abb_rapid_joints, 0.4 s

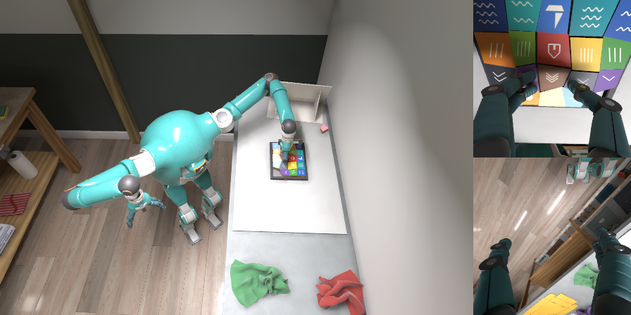R joints 155 106 -88 118 126 -115 -39, 333 -341 260, 0 0 -100, 0 100 0, 126, tips 0 -75 146, 12 74 147, -12 74 147. L joints 101 118 -77 124 -74 81 -13, 366 424 56, -1 0 -100, 75 -67 0, 48, tips 0 33 145, 12 -33 146, -12 -31 146. Torso joints 390. Base. Camera 1027 -385 1412, -48 36 -80, 62 79 -2
T_ROB_R: MoveAbsJ [155.4,106.0,-88.2,117.8,126.4,-114.9,-39.3], vmax, fine, tool0;
T_ROB_R: g_MoveTo 126.1;
T_ROB_R: Set_thumb [0.0,-74.9,145.6];
T_ROB_R: Set_index [11.5,73.7,146.7];
T_ROB_R: Set_middle [-11.5,73.6,146.7];
T_ROB_L: MoveAbsJ [101.3,118.2,-76.6,123.5,-73.8,81.2,-12.8], vmax, fine, tool0;
T_ROB_L: g_MoveTo 47.8;
T_ROB_L: Set_thumb [0.0,32.9,145.1];
T_ROB_L: Set_index [11.5,-32.8,146.4];
T_ROB_L: Set_middle [-11.5,-31.3,146.0];
Set_torso [389.7];
Set_base [0.0,0.0,0.0];

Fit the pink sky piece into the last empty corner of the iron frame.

T_ROB_L: MoveAbsJ [102.2,118.5,-74.7,122.8,-72.3,83.8,-12.9], vmax, fine, tool0;
T_ROB_L: g_MoveTo 50.9;
T_ROB_L: Set_thumb [0.0,34.1,145.1];
T_ROB_L: Set_index [11.5,-33.8,146.4];
T_ROB_L: Set_middle [-11.5,-32.6,146.0];
Set_base [0.2,-0.2,0.0];
